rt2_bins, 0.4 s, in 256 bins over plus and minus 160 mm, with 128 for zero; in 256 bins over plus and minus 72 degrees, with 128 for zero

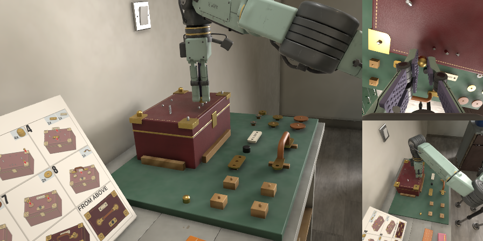R 711 99 991, 0 1 -100, 29 -96 -1, 14. Camera 333 851 1223, 48 -81 -34, -87 -48 -8

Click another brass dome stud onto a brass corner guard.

0 133 54 128 128 128 128 255
